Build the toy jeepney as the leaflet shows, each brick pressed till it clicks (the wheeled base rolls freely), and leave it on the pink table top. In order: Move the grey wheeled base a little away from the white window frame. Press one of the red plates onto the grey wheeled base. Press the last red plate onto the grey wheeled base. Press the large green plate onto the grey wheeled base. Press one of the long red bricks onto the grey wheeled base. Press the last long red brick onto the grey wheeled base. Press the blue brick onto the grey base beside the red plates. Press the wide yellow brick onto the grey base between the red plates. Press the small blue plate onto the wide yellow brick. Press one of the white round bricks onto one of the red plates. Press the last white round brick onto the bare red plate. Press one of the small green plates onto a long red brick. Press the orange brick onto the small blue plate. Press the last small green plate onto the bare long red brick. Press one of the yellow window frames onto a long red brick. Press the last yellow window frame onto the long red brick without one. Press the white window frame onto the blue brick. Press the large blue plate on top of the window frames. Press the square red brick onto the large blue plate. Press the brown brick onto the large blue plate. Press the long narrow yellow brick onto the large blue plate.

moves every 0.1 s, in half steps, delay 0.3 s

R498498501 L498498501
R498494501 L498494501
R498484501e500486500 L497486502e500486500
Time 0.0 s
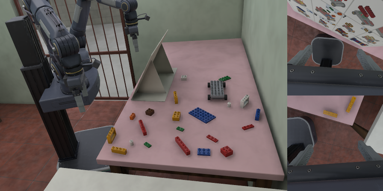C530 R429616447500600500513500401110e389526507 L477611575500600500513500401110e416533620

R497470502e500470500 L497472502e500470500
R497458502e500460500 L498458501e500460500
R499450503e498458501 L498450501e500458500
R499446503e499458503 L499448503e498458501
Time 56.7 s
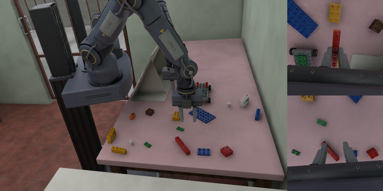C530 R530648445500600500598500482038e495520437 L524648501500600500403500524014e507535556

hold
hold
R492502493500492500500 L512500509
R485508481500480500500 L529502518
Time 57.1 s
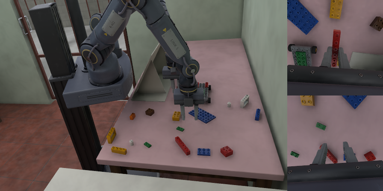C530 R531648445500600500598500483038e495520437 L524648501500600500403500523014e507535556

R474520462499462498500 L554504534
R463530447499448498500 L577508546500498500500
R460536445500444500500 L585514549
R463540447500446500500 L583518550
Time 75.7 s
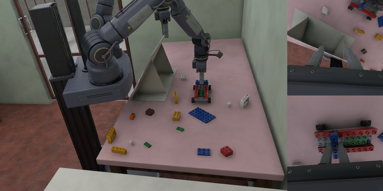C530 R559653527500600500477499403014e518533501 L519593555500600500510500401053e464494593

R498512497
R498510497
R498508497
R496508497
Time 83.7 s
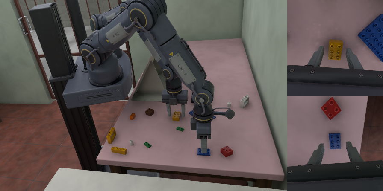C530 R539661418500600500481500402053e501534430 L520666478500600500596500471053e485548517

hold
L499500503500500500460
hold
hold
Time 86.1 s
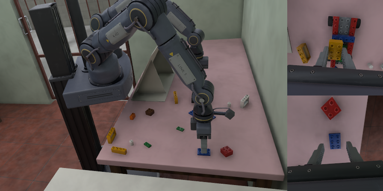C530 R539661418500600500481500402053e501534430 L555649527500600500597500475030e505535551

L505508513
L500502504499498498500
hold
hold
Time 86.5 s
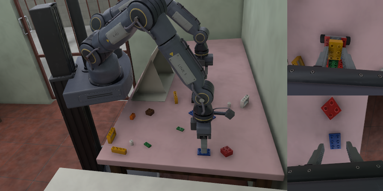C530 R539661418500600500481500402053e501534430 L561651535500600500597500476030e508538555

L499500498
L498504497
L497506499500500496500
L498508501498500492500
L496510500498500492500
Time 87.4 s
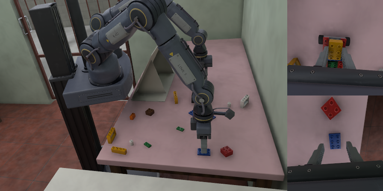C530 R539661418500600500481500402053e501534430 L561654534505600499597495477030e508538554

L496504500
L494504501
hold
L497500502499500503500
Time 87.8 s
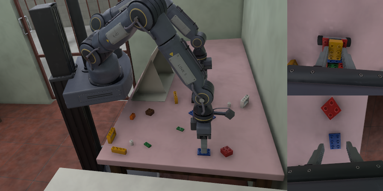C530 R539661418500600500481500402053e501534430 L561656534506600499597494477030e508539554

L498500501501500506500
L498502501502500508500
L498502501501500506500
L498502501
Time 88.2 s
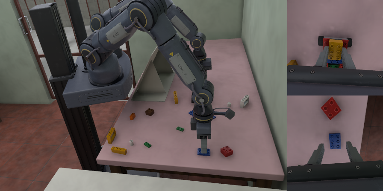C530 R539661418500600500481500402053e501534430 L560657534504600499597496477030e509540554

L498506501
L498510501500500500500
L499514503
L499518503
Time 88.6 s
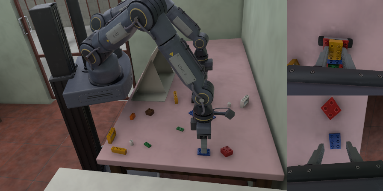C530 R539661418500600500481500402053e501534430 L560657533500600500597500477030e509542554

L498520501
hold
hold
hold
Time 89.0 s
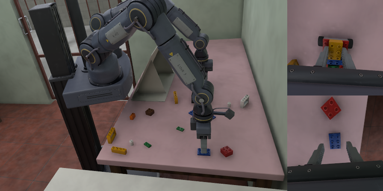C530 R539661418500600500481500402053e501534430 L561658533500600500597500477030e510543554

hold
R498504501 L497508504
R498512501500502500500 L498500501
R497522502500504500500 L498498501
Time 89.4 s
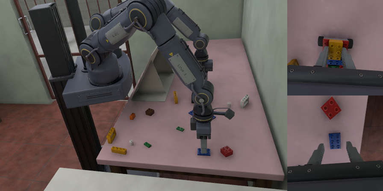C530 R539661418500600500481500402053e501535430 L560658533500600500597500477030e510543554

R497526502500504500500
R498524501
R498516501
R498506501
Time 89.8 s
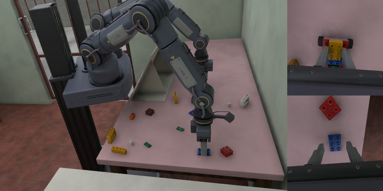C530 R539666418500600500479500402053e503538429 L560658533500600500597500477030e510543554

hold
hold
R498498501500500500460 L498498501500500500510
R498498501500500500460 L498498501500500500509
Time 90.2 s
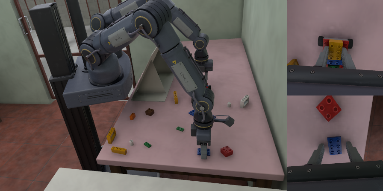C530 R539668418500600500479500402053e504540429 L561658533500600500597500477030e510543554

R498500501499500498460
R499498503499500498460
R497498504500500500469
hold
R498498501
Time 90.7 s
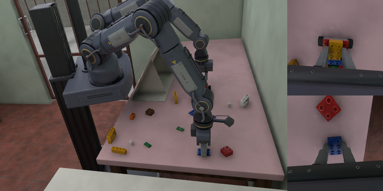C530 R539668418500600500479500402031e504540429 L561658533500600500597500476030e510543553

hold
hold
R498498501
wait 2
R499484503 L497482502
R499466507500498500500 L496462505500502500500
R502448529500490500500 L482434517500514500500
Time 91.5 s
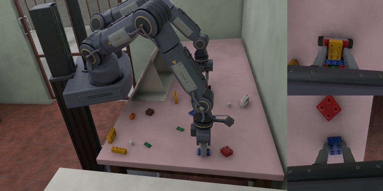C530 R539668418500600500479500402031e504540429 L560657533500600500597500477039e510543553

R506440556500478500500 L465414531500530500497
R515448588500466500500 L449404545500542500500
R520464608500458500500 L440402552500548500500
R523476618500456500500 L435402555501552502500
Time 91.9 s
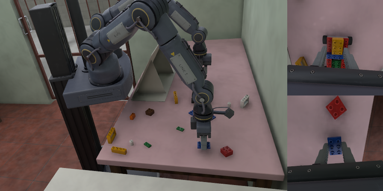C530 R540659424500600500487500401031e502531433 L557644537500600500594500465039e505530558

R523484622500454500500 L428404556501552502500
R520490622500454500500 L423408555501550502500
R521492623500454500500 L419410555501548502500
R522492625500452500500 L414412555501548502500
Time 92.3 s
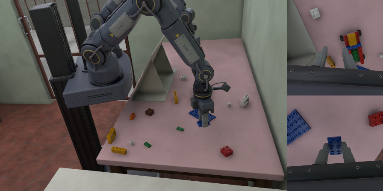C530 R545653453500600500525500403031e506526446 L541621549501600500571499430036e491510572

R521492623500452500500 L412418556501546502500
R523492622500454500500 L411422554501544502500
R524492624502454499500e527516552 L408426552501544502500
R522492621502454499500e524520551 L411440550501540502500
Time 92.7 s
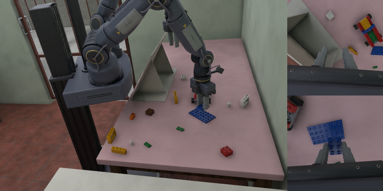C530 R550651476500600500554500416031e513526459 L525604560501600500546499411036e471496589

R521492619500454500500e523524558 L423458543501536502500
R523494622500452500500e524528562 L446486530501524502500
R522496621502454499500e524532562 L470508517501512502500
R522502612502456499500e522538559 L485510506501506502500
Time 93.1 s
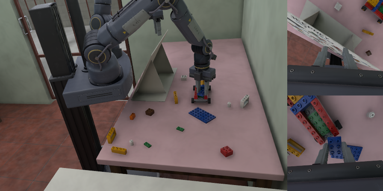C530 R555650504500600500580500441031e518530472 L506591570501600500516500401036e447492603

R519506599499460498500e520542555
R511510569499474498500e515534542
R504512536502486499500e508522523
R502508515
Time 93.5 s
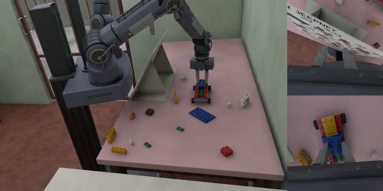C530 R560650528500600500596500471031e523538485 L503593573500600500510500401036e444492605

hold
hold
R499498498500500500500
hold
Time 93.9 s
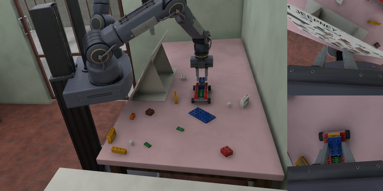C530 R561652533500600500597500477031e524541488 L502593573500600500510500401036e444492605

hold
hold
R497500499 L499500498
L498500497
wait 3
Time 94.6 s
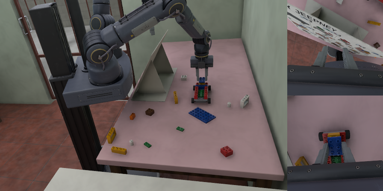C530 R561652533500600500597500477031e524541488 L503593572500600500510500401036e445492605

hold
R497500499
R497506499
R497508499
R499508498
R499506498
R497504499
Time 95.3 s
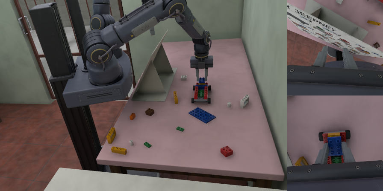C530 R561653533500600500597500477031e524541489 L503593572500600500510500401036e445492605

R496500500
R496502500
R497504499
R497506499
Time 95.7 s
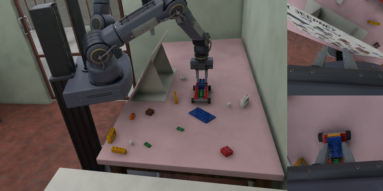C530 R561655533500600500597500477031e524542489 L503593572500600500510500401036e445492605

R496512497
R496518497
R496522497
R496518497
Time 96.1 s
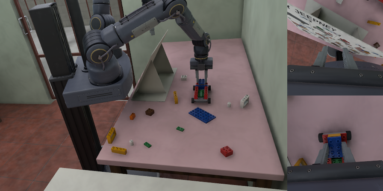C530 R560655534500600500597500477031e524542489 L502593572500600500510500401036e445492605

hold
hold
R496508497
R497500499500500500510
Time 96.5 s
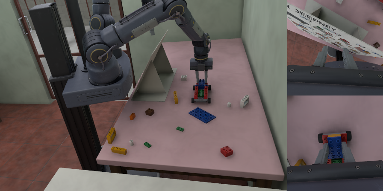C530 R560656534500600500597500477031e525543490 L502593572500600500510500401036e445492605

R497498499500500500509
hold
hold
R499496498 L497498499
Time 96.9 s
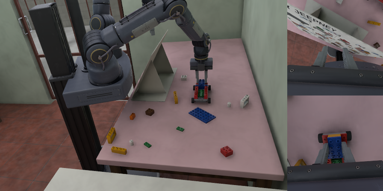C530 R560656534500600500597500477031e525543490 L503593572500600500510500401036e445492605

R499484498500502500500
R503474494498506501500
R516474471498522501500
R529482442500544500497
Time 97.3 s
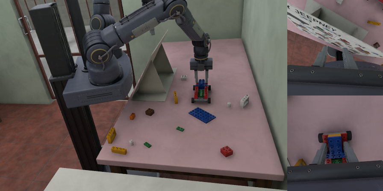C530 R560654534500600500597500476040e524542489 L503593572500600500510500401036e445492605

R544494415502566499500
R555506398500580500500
R557516392500584500500
R559522389500586500500
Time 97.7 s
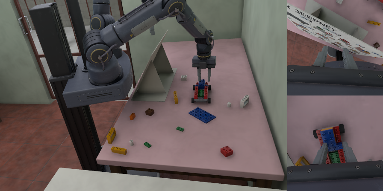C530 R567651522500600500584500446037e524539483 L503593572500600500510500401036e445492605

R553526399500578500500
R547528412499568498500
R531526441499548498500
R515520469500524500500
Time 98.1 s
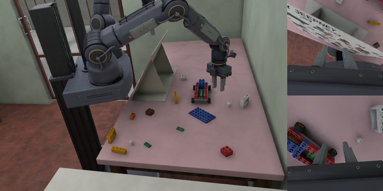C530 R579655501499600500543500410037e526545475 L503593572500600500510500401036e445492605

R506512485499510498500
hold
R498498501500500500500
hold
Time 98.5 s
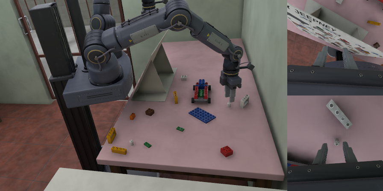C530 R585660490500600500513500401037e527551473 L503593572500600500510500401036e445492605

hold
hold
hold
R498498501
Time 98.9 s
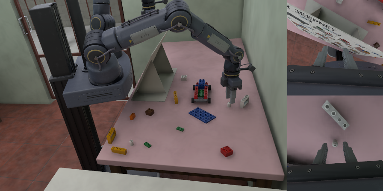C530 R585660490500600500513500401037e527551473 L503593572500600500510500401036e445492605

R499498503
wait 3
R497504499
R497510499
R499518498
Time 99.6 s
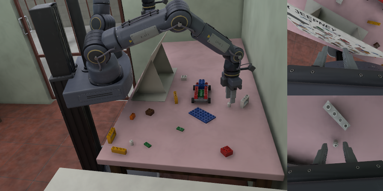C530 R585661490500600500513500401037e527551473 L503593572500600500510500401036e445492605

R499524498
R497520499
R498512501
R498506501
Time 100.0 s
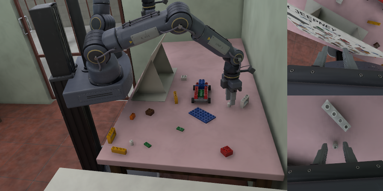C530 R585664490500600500513500401037e528554474 L503593572500600500510500401036e445492605

hold
hold
R497498499500500500463
hold
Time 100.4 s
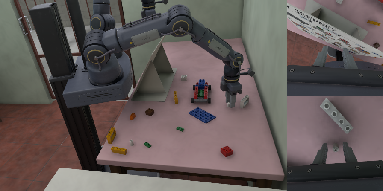C530 R585666490500600500513500401037e528556474 L503593572500600500510500401036e445492605

hold
hold
hold
hold
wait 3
